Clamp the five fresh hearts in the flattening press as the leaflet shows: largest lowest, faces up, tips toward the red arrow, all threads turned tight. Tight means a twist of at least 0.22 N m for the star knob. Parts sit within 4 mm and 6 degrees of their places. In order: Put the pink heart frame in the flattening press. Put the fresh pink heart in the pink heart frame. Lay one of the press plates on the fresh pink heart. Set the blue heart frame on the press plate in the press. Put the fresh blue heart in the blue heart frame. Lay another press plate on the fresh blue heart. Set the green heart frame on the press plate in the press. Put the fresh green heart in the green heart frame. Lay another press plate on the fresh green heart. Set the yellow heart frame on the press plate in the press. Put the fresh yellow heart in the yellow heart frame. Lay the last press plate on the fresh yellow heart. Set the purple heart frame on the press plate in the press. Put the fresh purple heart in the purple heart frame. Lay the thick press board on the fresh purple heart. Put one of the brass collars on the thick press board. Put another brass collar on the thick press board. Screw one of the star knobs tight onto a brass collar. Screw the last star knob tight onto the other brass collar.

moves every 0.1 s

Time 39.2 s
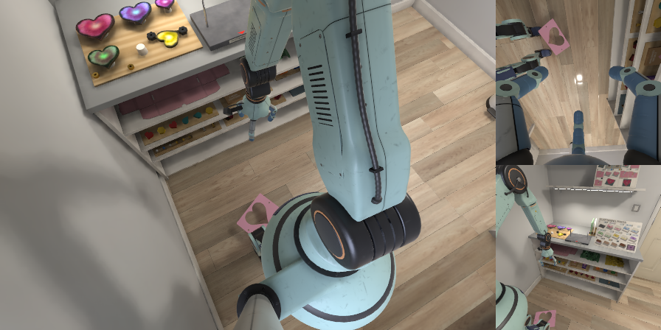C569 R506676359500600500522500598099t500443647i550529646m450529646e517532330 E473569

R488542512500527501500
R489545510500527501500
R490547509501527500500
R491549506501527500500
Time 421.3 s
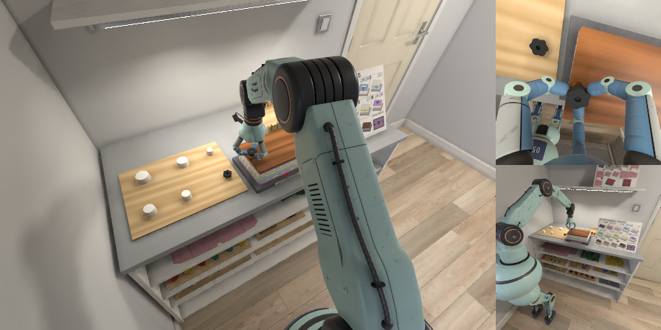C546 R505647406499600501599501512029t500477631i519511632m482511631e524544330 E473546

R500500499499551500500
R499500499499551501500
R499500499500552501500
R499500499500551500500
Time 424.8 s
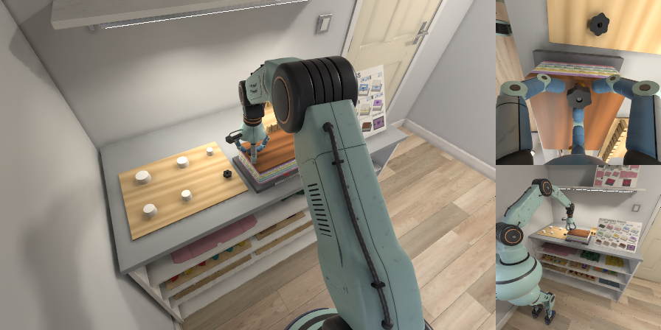C546 R504647406500600501481499598043t500471633i526515632m475515632e524544330 E473546

R500500500500449500500
R500500500500449500500
R500500500500448499500
R500500500500449499500
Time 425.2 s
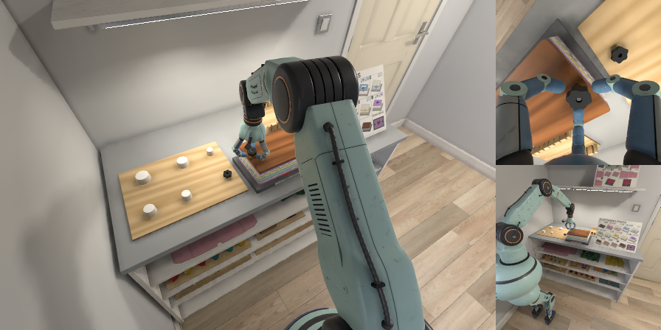C546 R504647406500600501417500556043t500471633i526515632m475515632e524544331 E473546

R500500500500449499500
R500500500501449499500
R500500500501449500500
R500500500500448499500
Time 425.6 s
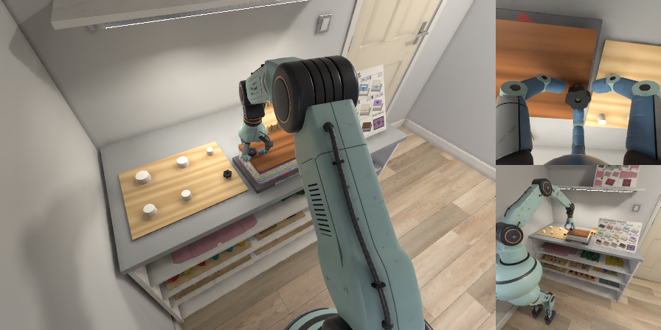C546 R504647406500600501402500481043t500471633i526515632m475515632e524544330 E473546

R500500500500448499500
R500500500500449499500
R500500500500449499500
R500500500500448499500
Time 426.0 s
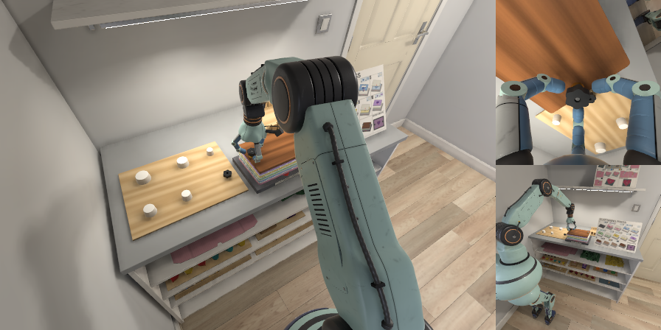C546 R505647406500600501436500423043t500471633i526515632m475515632e524544331 E473546

R500500500500448500500
R500500500500452500500
R500500500501470500500
hold
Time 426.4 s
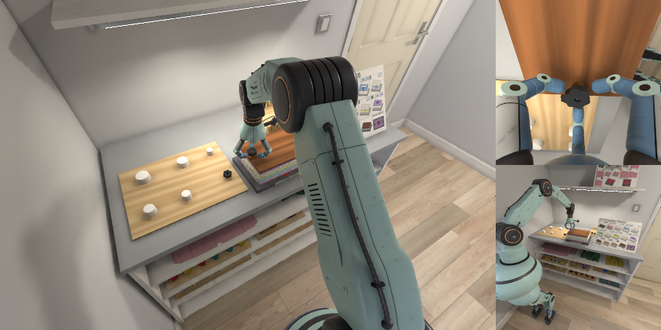C546 R504647406500600501506501400043t500471633i526515632m475515632e524544330 E473546

R500500500500499500500
R500500500
Rt500506499i496498500m504498500
hold
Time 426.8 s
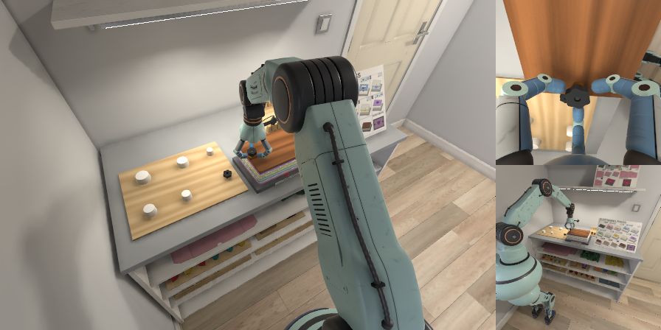C546 R504647406500600501507501400039t500473632i524514633m476514632e524544331 E473546

Rt500506500i496498500
Rt500499500i496498500m504498500
Rt500498500i496498500m504498500
Ri496497500m504498500
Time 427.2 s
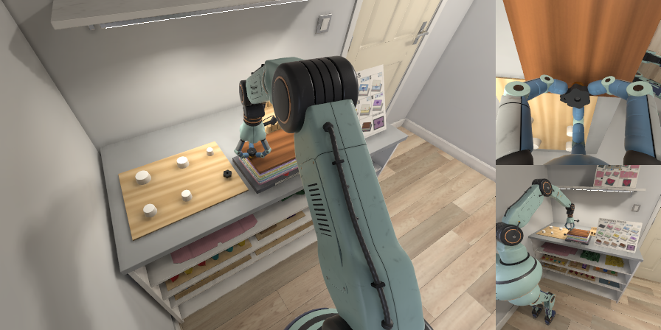C546 R504647406500600501507501400032t500475633i520512633m479512632e524544331 E473546

Ri496497500m499500500
Rt500502500i498499499m502499499
Rt500505498i494497496m506497497
hold
Rt500505498i494496496m507496496
Rt500504498i493496496m507496496
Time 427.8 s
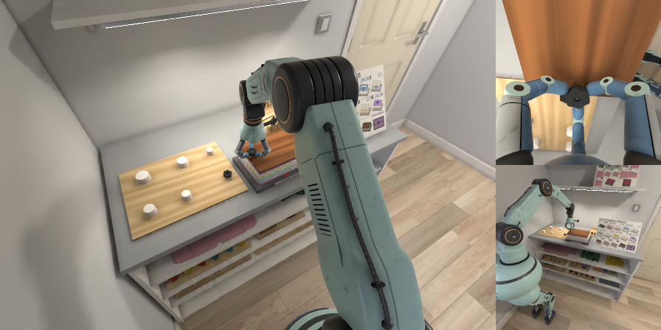C546 R504647406500600501507501400029t500476632i518511632m480511632e524544331 E473546

R500500500500504500500
R500500500500522500500
R500500500500541500500
R500500500499549501500t500504498m507496496
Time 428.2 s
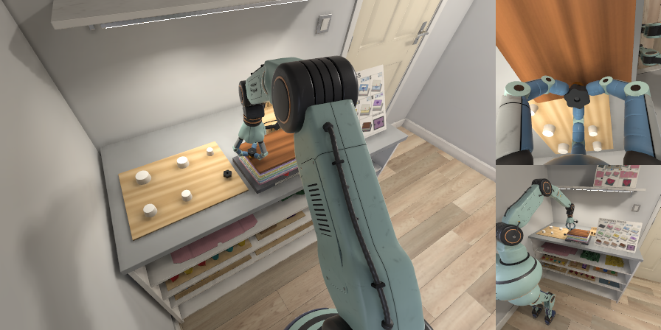C546 R504647406500600501465501406028t500476632i519510632m481511632e524544330 E473546

R500500500499551501500t500505497i492496495m508495495
R501500500499552501500t500506497i490496494m509494494
R501500500500551501500
R501499500500552501500m509493494
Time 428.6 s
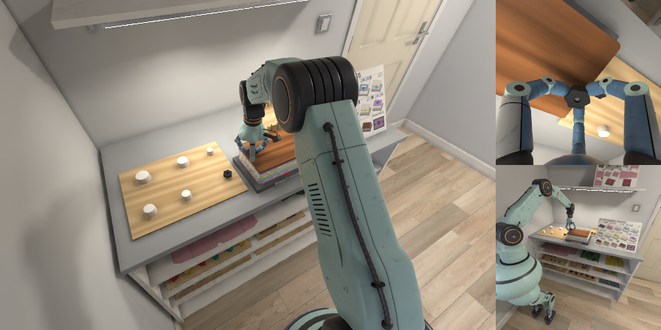C546 R504647406499600501409500459027t500477631i518510632m481512632e524544331 E473546

R501499500499552501500
R501499500499551501500
R501499499500551501500
R501499499500551501500
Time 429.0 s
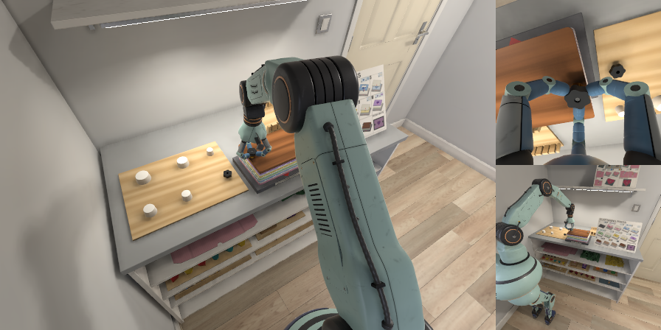C546 R504647406499600501406499535027t500477631i518510632m481512632e524544330 E473546

R501499499499552501500
R501499499499552501500
R501500499499552501500
R501500498500551501500i490496494
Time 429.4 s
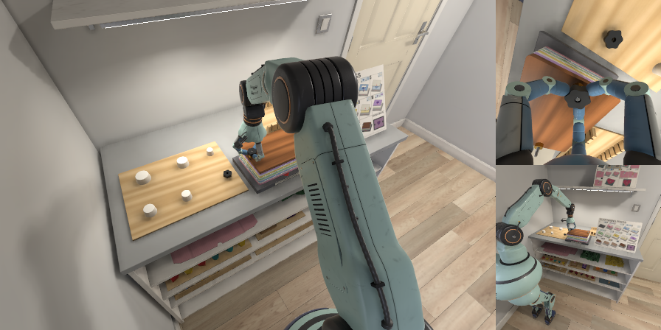C546 R504647406499600501459499591027t500478631i518510632m481512632e524544331 E473546

R501499498500551501500
R501499498500552501500m509492494
R501499498500551501500t500504498
R501499498499551501500i489496494
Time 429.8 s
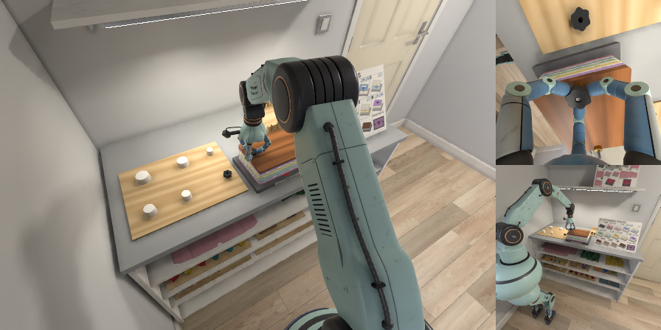C546 R504647406500600501535499594027t500478631i518511632m482512632e524544330 E473546

R500500498499552501500
R500500498500552501500
R500499498500551501500
R500499498500551501500
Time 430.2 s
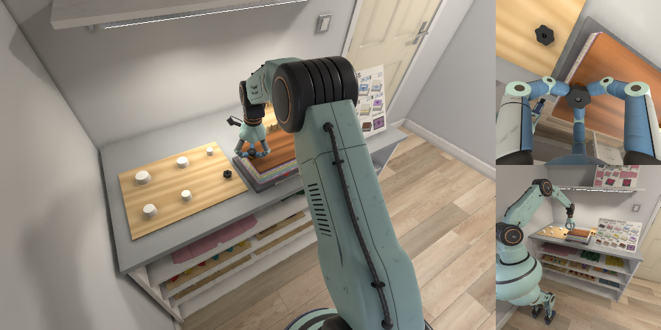C546 R504647406500600501587500549027t500478631i518511632m482512631e524544330 E473546

R500500498500551501500
R500500499500551501500
R499499499500552501500
R499499499499552501500
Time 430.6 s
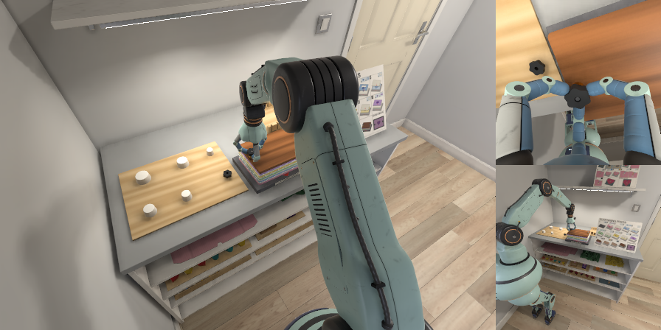C546 R505647406500600501593501463027t500477631i518510632m482511631e524544330 E473546

R499500499499552501500
R499500499500551500500
R499499499500548500500
R499499500500530500500
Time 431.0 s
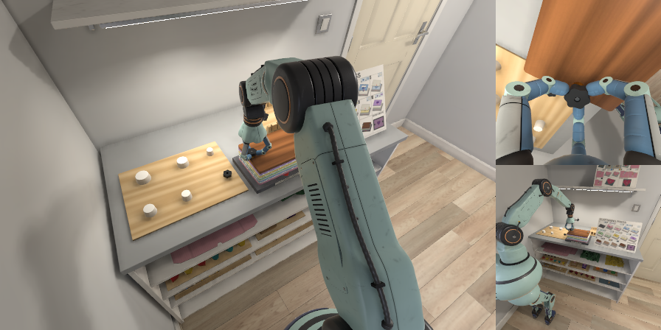C546 R505647406500600501546501411027t500477632i518510632m482511631e524544330 E473546

hold
R500500500500501500500t500504498i491499495m507494495
Rt500505498i489498495m508493495
Rt500504498i492498496m506495496
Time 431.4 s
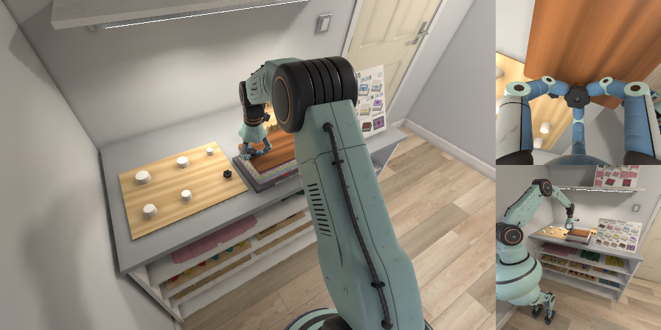C546 R505647406500600501543501410027t500477632i518510632m481511631e524544331 E473546

Rt500501500i497499499m503498499
Rt500499500i501500500m500501500
Rt500497500i503501500m498501500
Rt500495500i504502500m496502500
Rt500493501i507504500m494503500
Rt500496500
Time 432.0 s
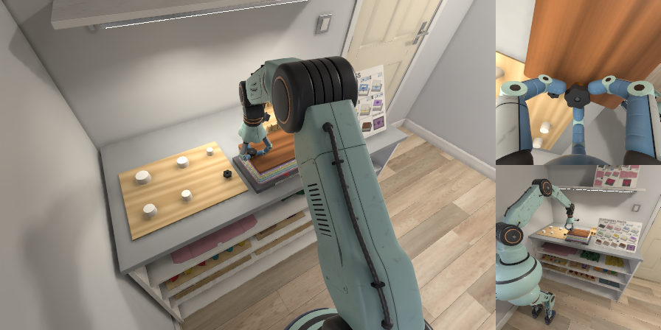C546 R505647406500600501543501410037t500472632i522512632m478513632e524544331 E473546

Rt500499500i503503500
R500500500500497500500t500501500i501501500
R500500500500478500500
R500500500500459499500
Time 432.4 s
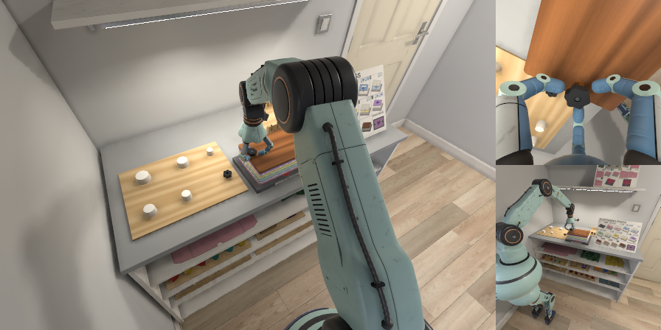C546 R505647406500600501556501417043t500470632i526515632m474515632e524544331 E473546

R500500500500451499500
R500500500500449500500
R500500500500448500500
R500500500500449499500
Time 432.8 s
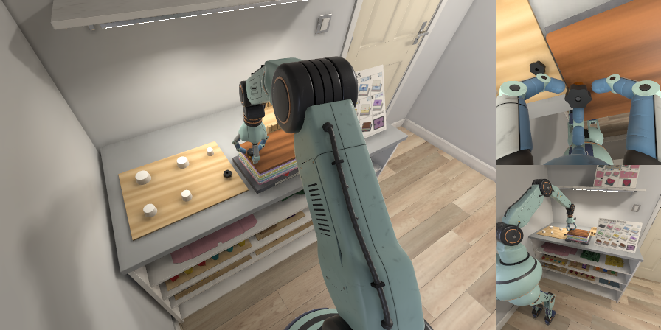C546 R505647406500600501598500479043t500471632i526515632m474515632e524544331 E473546

R500500500500449499500
R500500500500448499500
R500500500500449499500
R500500500500448500500
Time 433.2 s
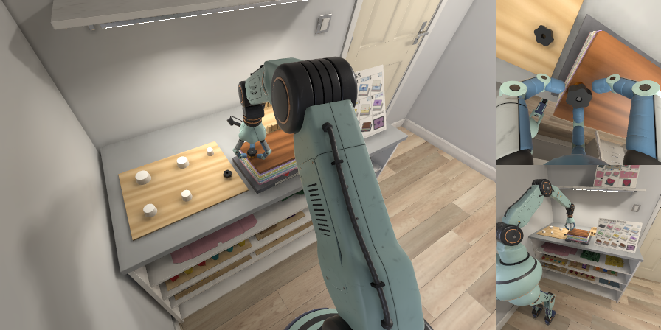C546 R505647406501600501584499555043t500471632i526515632m474515632e524544331 E473546

R500500500500449500500
R500500500500449499500
R500500500500449499500
R500500500500449499500
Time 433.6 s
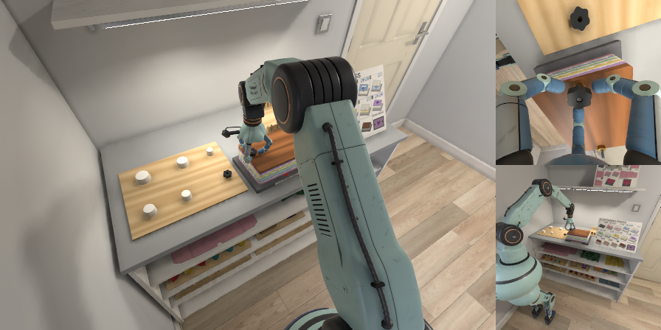C546 R504647406500600501520499598043t500471632i526515632m474515632e524544331 E473546

R500500500500449499500
R500500500500449499500
R500500500500448499500
R500500500500448499500
